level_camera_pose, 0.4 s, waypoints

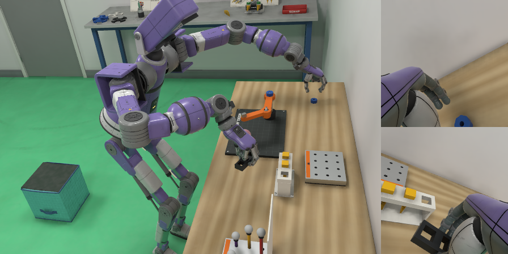R 102 828 1014, 0 100 0, 75 -1 -66, 26, tips 15 26 124, 24 67 125, 6 67 125, -10 42 56. L 502 902 1590, 0 100 0, -100 0 7, 44, tips 15 -17 124, 24 -76 126, 7 -77 125, -10 -40 66. Base. Camera 970, -6 55 83, 99 12 0
R525707503500600500575499434026t500500500i500500500m500500500r500500500 L625725647500600500400500507044t500500500i500500500m500500500r500500500 B500500500

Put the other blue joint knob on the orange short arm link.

R525707503500600500575500434011t502526491i498487496m499487495 L626731646500600500400500507044r500499500
